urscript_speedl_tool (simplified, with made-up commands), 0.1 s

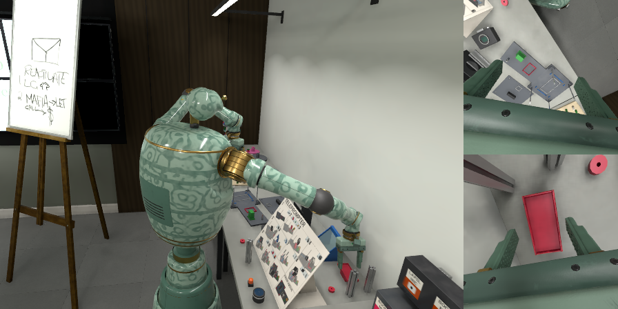R 542 857 1008, 3 97 -25, -100 0 -10, 73. L 23 542 1391, 0 100 0, -77 0 64, 110. Base. Camera 919, 1 35 94, 100 -4 0

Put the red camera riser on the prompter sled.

right: speedl(in_tool([0.005, 0.011, 0.025, -0.02, 0.00, 0.08]), a=5)
right: rq_move(87)
left: speedl(in_tool([0.000, 0.000, 0.000, 0.00, 0.00, 0.00]), a=5)
left: rq_move(0)
set_base([0.000, 0.000, 0.00])
